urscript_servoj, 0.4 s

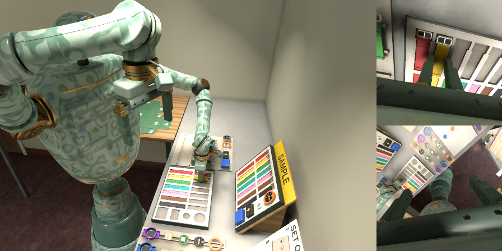R joints 142 22 -117 73 -89 122 -173, 463 -158 583, 3 0 -100, -10 -99 0, 110. L joints 63 49 -101 103 83 -75 107, 368 247 39, 0 0 -100, 41 -91 0, 21. Torso joints 472. Base. Camera 790 -491 885, -46 70 -55, 83 55 -1
servoj([2.4769, 0.3870, -2.0441, 1.2720, -1.5552, 2.1273, -3.0162]) # right
rq_move(0) # right
servoj([1.1010, 0.8530, -1.7629, 1.7905, 1.4418, -1.3115, 1.8751]) # left
rq_move(207) # left
set_torso([0.472])
set_base([0.000, 0.000, 0.0000])

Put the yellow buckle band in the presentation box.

servoj([1.0889, 0.8459, -1.7634, 1.7757, 1.4288, -1.2988, 1.8688]) # left
rq_move(229) # left
set_base([0.000, 0.000, -0.0002])
